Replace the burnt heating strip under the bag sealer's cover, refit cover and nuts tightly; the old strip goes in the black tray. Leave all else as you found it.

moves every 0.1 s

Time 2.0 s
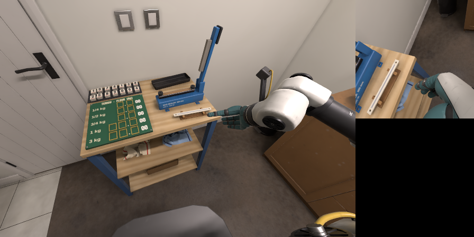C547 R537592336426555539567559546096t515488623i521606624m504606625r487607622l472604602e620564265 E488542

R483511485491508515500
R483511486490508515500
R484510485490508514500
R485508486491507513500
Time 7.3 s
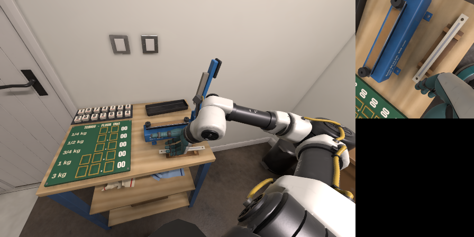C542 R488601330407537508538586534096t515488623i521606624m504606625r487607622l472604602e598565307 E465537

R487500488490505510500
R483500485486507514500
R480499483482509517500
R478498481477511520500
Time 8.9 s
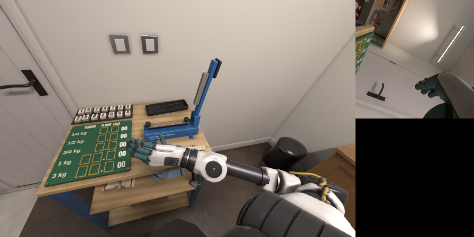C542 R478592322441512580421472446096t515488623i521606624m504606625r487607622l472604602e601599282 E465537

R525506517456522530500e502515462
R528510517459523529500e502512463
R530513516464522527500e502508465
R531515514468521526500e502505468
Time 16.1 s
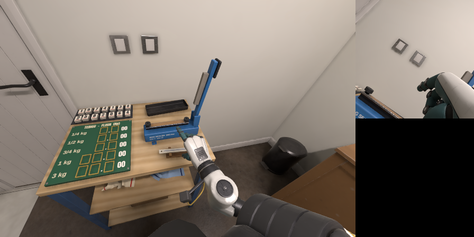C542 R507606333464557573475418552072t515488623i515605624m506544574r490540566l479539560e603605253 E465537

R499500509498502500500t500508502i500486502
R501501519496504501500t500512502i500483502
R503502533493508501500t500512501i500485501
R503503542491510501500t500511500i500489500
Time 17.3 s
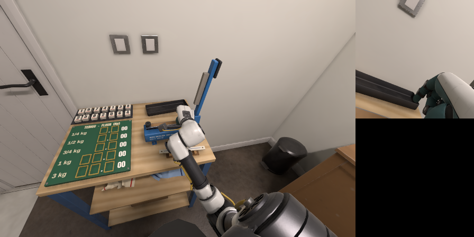C542 R504610374484582555500445583035t515512625i515581626m506544574r490541566l479539559e545636276 E465537

R473494516488508500500
R470494511488508499500
R468493504488509499500
R465492499487510499500
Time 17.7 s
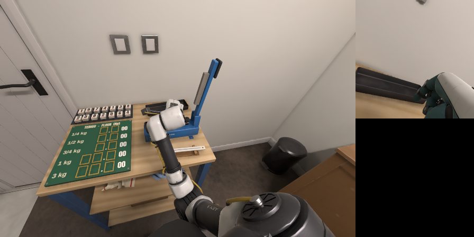C542 R491608378490591539512462592036t515512625i515581626m506544575r490541566l479539560e517631284 E465537

R463492494485510499500
R463492490484510499500
R464493487483511499500
R465494485483511498500
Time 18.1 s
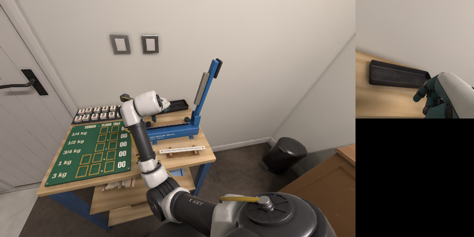C542 R477607374496598519525482595036t515512625i515581626m506544574r490541566l479539560e495620287 E465537

R470496485485510498500
R475498486487509499500
R482501489490507499500
R488502492492505499500
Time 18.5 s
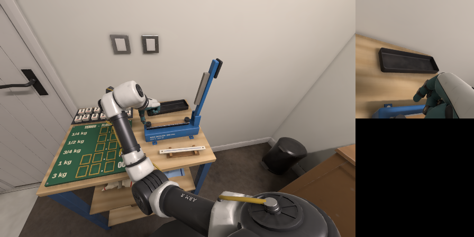C542 R468607369500600503535498594036t515512625i515581626m506544574r490541566l479539560e485611289 E465537

R494502495
hold
hold
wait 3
R499497498
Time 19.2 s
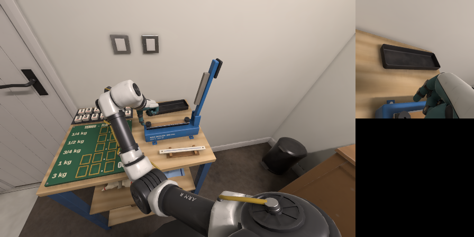C542 R467608368500600500537500593036t515512625i515581626m506544574r490541566l479539560e484610289 E465537

hold
hold
R500498498
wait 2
R501507499t500507500i500495500
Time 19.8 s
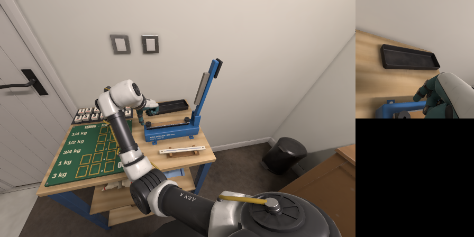C542 R467607367500600500537500593036t515512625i515581626m506544574r490541566l479539560e483610289 E465537

R502515499
R503520499499499500500i500495500
R502517499t500505500i500495500
R501510499t500505500i500495500
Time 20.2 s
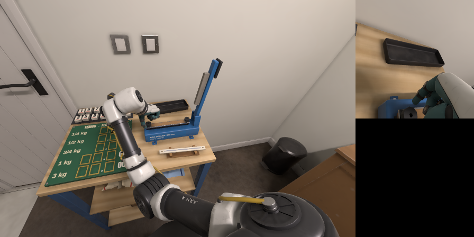C542 R468615368500600499536501593025t515520625i515575626m506544574r490541566l479539560e486613287 E465537

Ri500494500
Rt500505500i500494500
Rt500505500i500494500
Rt500506500i500494500
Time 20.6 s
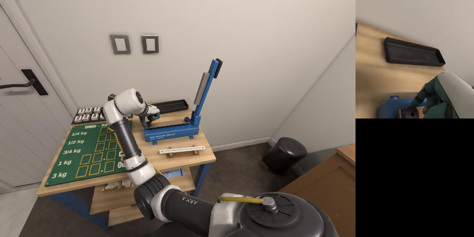C542 R468615368500600499536501593015t515526625i515568626m506544574r490541566l479539560e486614287 E465537

Rt500506500i500494500
Rt500506499i500498499
Rt500508498i501491498m500500499
Rt501522492i503478492m500500497r500500497l500500498
Rt504534485i506466485
R500498499t504536483i507464482m500500497l501500497
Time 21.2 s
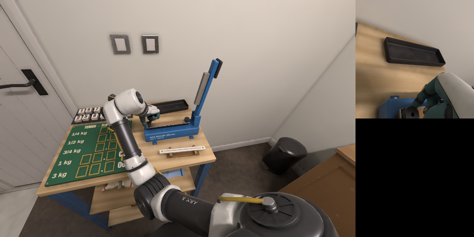C542 R468615368500600499536501593010t515530624i515565625m506544572r490540564l479539558e486614287 E465537

Rt504537483i507464482m500500497r500500497
Rt504536483m500500497l501501498
Ri507464482m500500497r500500497l500500498
Rm500500497r500500497l500500498
R500497499
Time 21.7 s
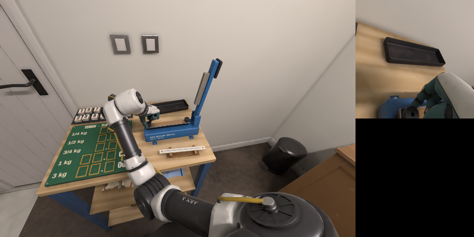C542 R468615368500600499536501593010t515530624i515565625m506544567r491540560l479540554e486614287 E465537

Rm500500497r499500497l500501498
hold
Rm500500497r500501498l500501498
hold
hold
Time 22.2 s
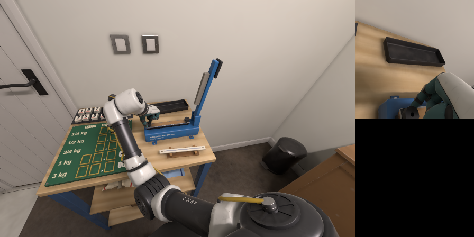C542 R468615368500600499536501593010t515530624i515565625m506544564r490541557l479541552e486614287 E465537

R500497499501493500500m500501499r499501499l500501499
R500497499501486500500
R500497499500481500500
R500497499500480500500r500502499
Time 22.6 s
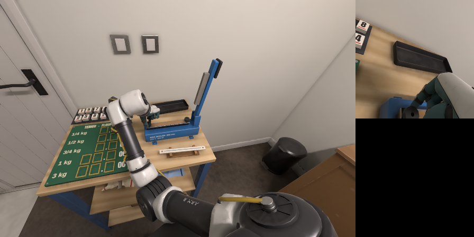C542 R468615368500600500521500598010t516530624i515565625m506545563r490542556l478542551e488616286 E465537

R500497499500481500500
R500497499500481500500
R500497499500481500500
R500497499500481500500
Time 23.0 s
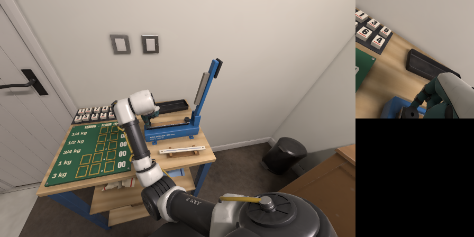C542 R468615368500600500492501600010t516530624i515565625m506545563r490543556l478542551e491618287 E465537

R500497499500481500500
R500497499500481500500
R500497499500481500500
R500497499500482501500
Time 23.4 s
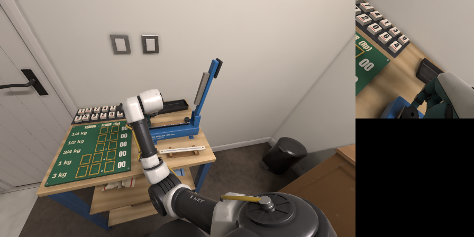C542 R468615368501600500469501595010t516530624i515565625m506545563r490543556l478542551e496619290 E465537

R500497499500488501500
hold
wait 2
Rt501519494i503480494
Rt501500500i500499500
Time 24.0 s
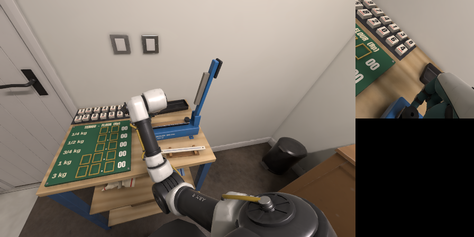C542 R468615368500600500459500591010t516530624i515565625m506545563r490543556l478542551e498620292 E465537

Rt500498500i500502500
Rt500496500i500504500
Rt499494499i500505499m500500502r500499502l500499501
Rm500499507r500498505l500500503
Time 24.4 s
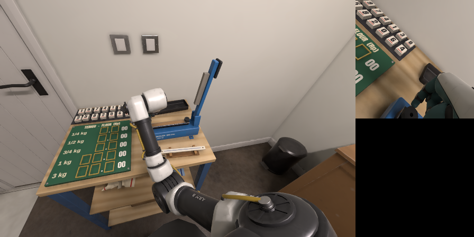C542 R468615368500600500460500591019t516524624i515570625m506545564r490543557l478541552e498620292 E465537

R499499498t499498500i500501500m500498507r500499504l500499504
Rm500499508r500498506
R503499500r500499505l501498505
R511499504m500500502l501498503
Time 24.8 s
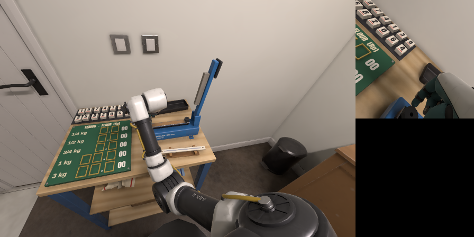C542 R469615368500600500460500591019t515523624i515570625m507543573r490541564l478540557e499620292 E465537

R516498501t500501500m500500502r500500502l501499503
R516498492r500500502
R505498486l500500502
R489498488l500500501
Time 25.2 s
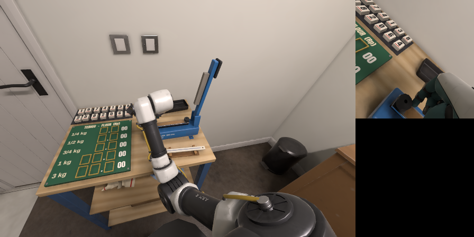C542 R473615366500600500460500591018t516524624i515571626m507543574r490541566l479539559e502622292 E465537

R478498490
R475498487i501497500
R476499493i502492499
R479499511i502490499
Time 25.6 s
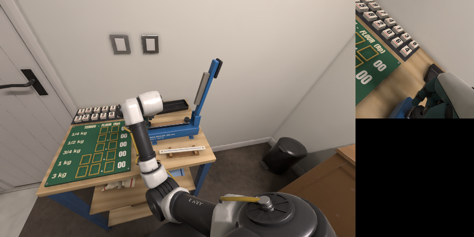C542 R465615364500600499460501591018t516524624i515571626m507543574r490541566l479539560e494620287 E465537

R491498523
R509498519i500499500
R521498511i499501500
R524498511t496501500
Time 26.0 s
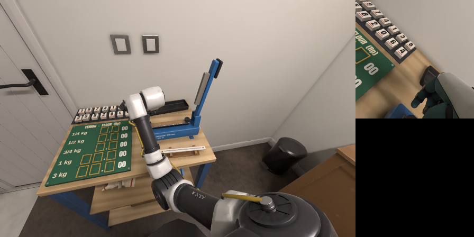C542 R467615371500600499459501591023t522518625i515569625m507543574r490541566l479539560e498618294 E465537

R523498503t491504499
R521499486t491509498i500501500
R508499475t497506499
R491498479t501501500
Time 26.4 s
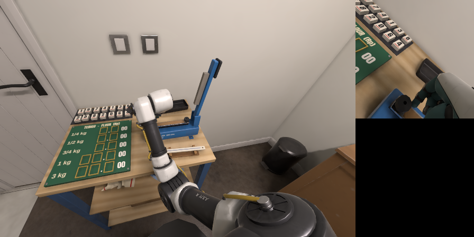C542 R473615367500600499460500591017t513525624i515569625m507543574r490541566l479539560e503622293 E465537

R479497486
R475498486
R476499493i502492499
R480498512i502489499
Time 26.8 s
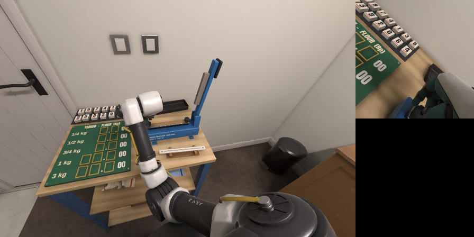C542 R464615364500600499460500591018t515524624i515571625m507543574r490541566l479539560e494620287 E465537

R492498523i500495499
R509498518i500499500
R520499511i499501500
R524498511
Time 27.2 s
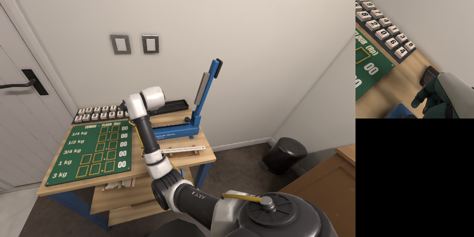C542 R467615371500600499459501591023t521518625i515569625m507543574r490541566l479539560e498618294 E465537

R523499504t492505499i500501500
R520499486t492509499
R508499475t497505499
R491497478t501501500
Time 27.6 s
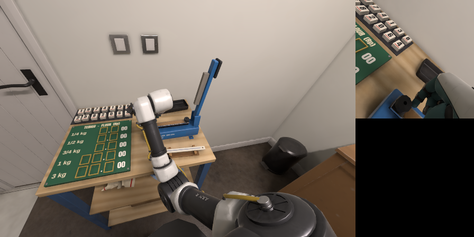C542 R473615367500600499460500591017t513525624i515569625m507543574r490541566l479539560e502622293 E465537

R479497486t502499500
R475498486
R476499494i502492500
R480498512i502490499
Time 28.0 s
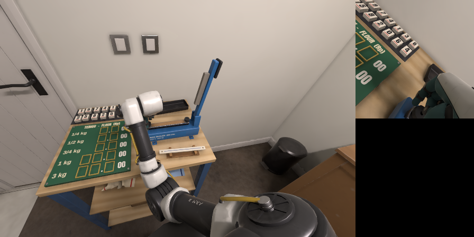C542 R464615364500600499460500591018t515524624i515571626m507543574r490541566l479539560e494620287 E465537

R492498523
R509499518i500499500
R520499511i499501500
R523498511
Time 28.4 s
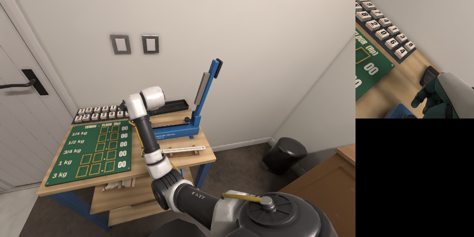C542 R467615371500600499459501591024t522518625i515569625m507543574r490541566l479539560e498618294 E465537

R523499504t492505500
R521499486t492510499
R509498475t497506499
R491497478t500501500
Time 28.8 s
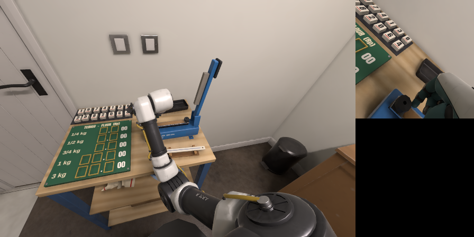C542 R473615366499600500460500592016t513526624i515569625m507543574r490541566l479539560e502621293 E465537

R479497486t502499500
R475499486i501499500
R476499493i502492500
R479499511i502490499
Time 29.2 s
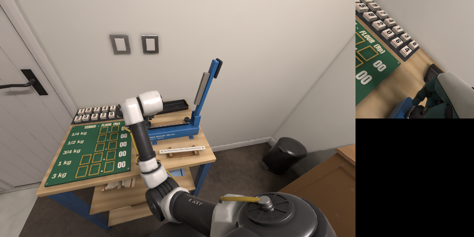C542 R465615363500600499460500592019t515524624i515573626m507543574r490541566l479539560e494620287 E465537

R491498523
R508499519i500499500
R521498511i499501500
R524498511
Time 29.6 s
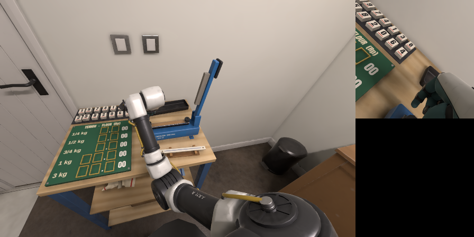C542 R467615371500600499459501591023t522518625i515569625m507543574r490541566l479539560e498618294 E465537

R524498504t492504499i500501500
R521499486t492509499
R509499475
R491498478t500501500
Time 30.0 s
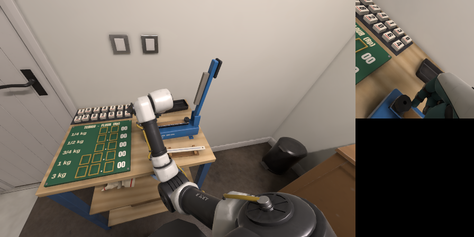C542 R473615366499600500460500592017t513525624i515570625m507543574r490541566l479539560e502621293 E465537

R478497486
R475498486t502499500
R476499494i502492499
R480498512i502490499
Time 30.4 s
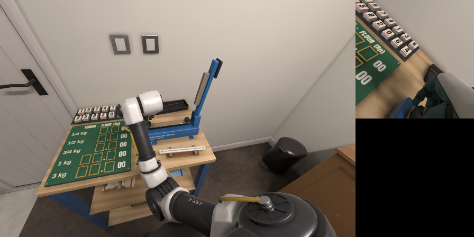C542 R464615364500600500460500591018t515524624i515571625m507543574r490541566l479539560e494620287 E465537

R492498523
R509499518i500499500
R520499510i499501500
R524498511
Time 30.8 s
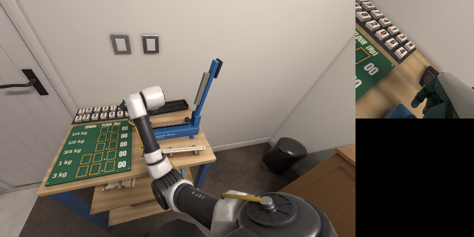C542 R467615371500600499460501591023t522518625i515569625m507543574r490541566l479539560e498618294 E465537

R523498504t492504499
R521499486t492509499
R509499475
R491498478t500501500
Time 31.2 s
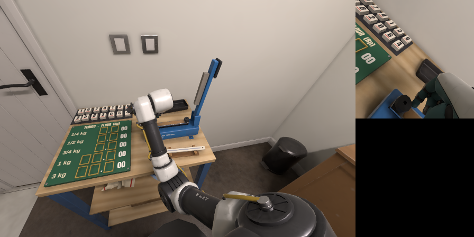C542 R473615366500600500460500592016t513525624i515569625m507543574r490541566l479539560e502621293 E465537

R483497489
R486498496t502499500i501499500
Ri502493499
Ri502492499
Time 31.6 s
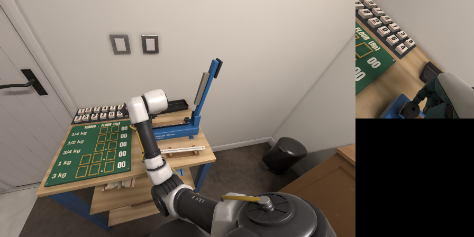C542 R469615365500600500460500592020t515524624i514575626m507543574r490541566l479539560e498620290 E465537

Ri502491499
Ri502490499
Ri502489499
R496498494i501488499
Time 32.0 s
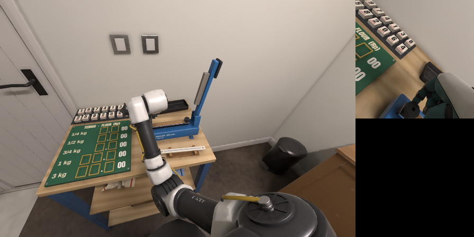C542 R469615365500600500460500592020t515524624i515575626m507543574r490541566l479539560e498620290 E465537

R488498487i501487498
R482499493i502485498
R481499511i502484497
R492498523i501490498
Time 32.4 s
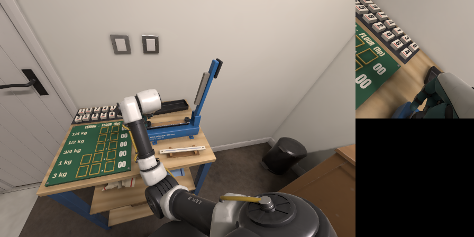C542 R464614365500600500459500591014t515524624i516562624m507543574r490541566l479539560e494619289 E465537

R508499519i499504501
R520499511i499508502
R524498511i499508501
R523499504t492505500
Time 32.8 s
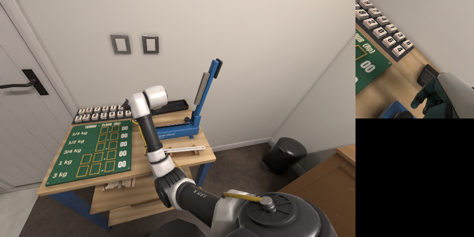C541 R468614371500600499460501591024t520517625i515567625m507543574r490541566l479539560e500618296 E465537

R520499486t492509499
R508499475t497505499
R491497479t501501500
R479497486t502499500
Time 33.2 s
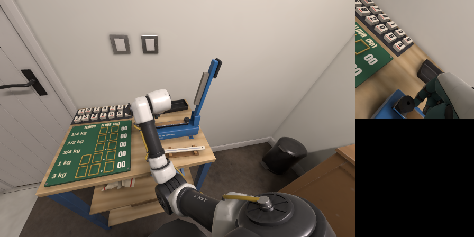C542 R471614366500600500460500592019t514525624i514573625m507543574r490541566l479539560e500621292 E465537

R475498486
R476499493
R480499511i502490499
R491498523
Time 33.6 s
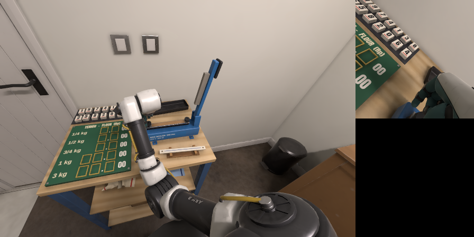C541 R463614367500600500459500591017t515524624i515569625m507543574r490541566l479539560e494618289 E465537

R508498519i500499500
R520499511
R524498511i499501501
R524498504t492504500
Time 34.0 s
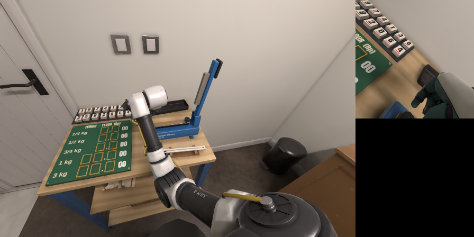C541 R468614372500600499460501591025t521517625i515569625m507543574r490541566l479539560e500618296 E465537

R521499486t492509499
R509499475t496507499
R491498478t500501500
R479497486
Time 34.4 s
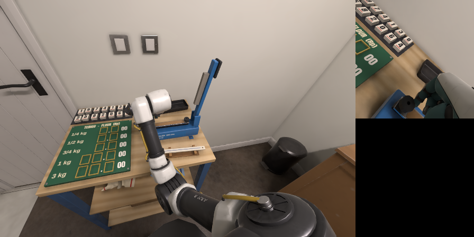C542 R471614366500600500460500592019t513525624i514574626m507543574r490541566l479539560e500621291 E465537

R475498486t502499500
R476499493i502492499
R480498512i503490498
R492498523i501494499
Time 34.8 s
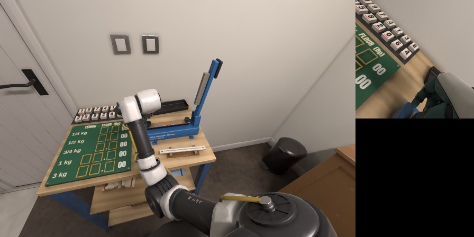C541 R463614367500600500459500591017t515525624i516568625m507543574r490541566l479539560e494618289 E465537

R509498518i500499500
R520499511i499501500
R523498511
R523499504t492504499i500501500
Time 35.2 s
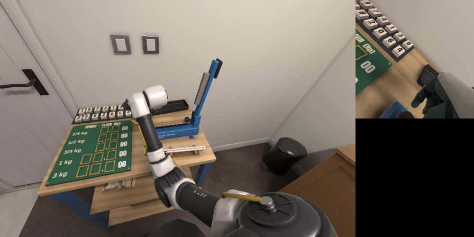C541 R469614372500600499460501591024t518517625i515569625m507543574r490541566l479539560e500618296 E465537

R521499486t492509499
R509499475t496506499
R491497479t500501500
R479497486t502499500
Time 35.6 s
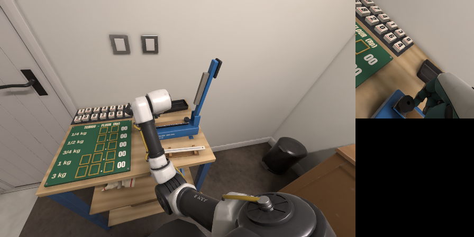C542 R471614366500600500460500592019t513525624i514574626m507543574r490541566l479539560e500621292 E465537

R475498486
R476499493i502492499
R480498512i501489499
R491498523
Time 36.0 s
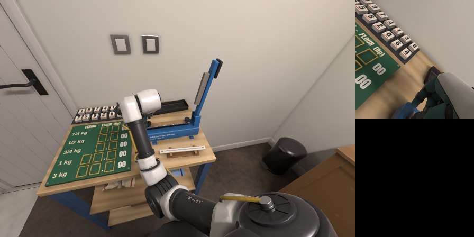C541 R463614367500600500459500591017t515524624i515568625m507543574r490541566l479539560e494618289 E465537

R508499519i500499500
R520499511i500502500
R524498511
R524498504t492504500
